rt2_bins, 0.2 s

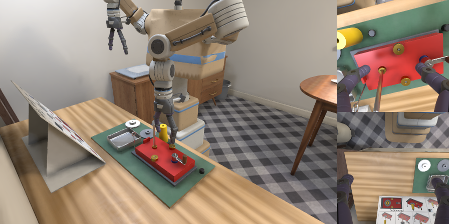R 288 -153 338, 0 0 -100, 0 100 0, 126, tips 0 -74 146, 0 74 147. L 398 315 112, 1 5 -100, 16 99 5, 75, tips 0 46 146, 0 -46 147. Base. Camera 801 765 522, -60 -65 -47, -73 68 0

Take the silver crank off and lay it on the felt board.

0 128 128 128 128 128 128 0 128 128 128 128 128 128 137 163 135 132 127 145 103 128 128 128 128 128 128 128 128 128
